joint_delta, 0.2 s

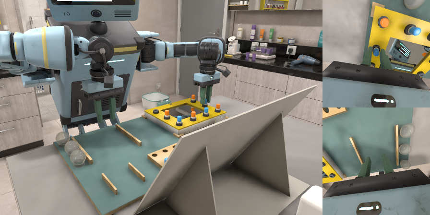R joints 141 33 -99 113 106 -85 75, 445 -117 119, 0 0 -100, 5 -100 0, 32. L joints 118 73 -81 124 93 -96 54, 414 342 71, 0 0 -100, 6 -100 0, 23. Torso joints 356. Base. Camera 1111 -360 420, -77 52 -37, 56 83 0

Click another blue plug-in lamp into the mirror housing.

R501500500501500500500500 L501500502500501499500509 B500500500
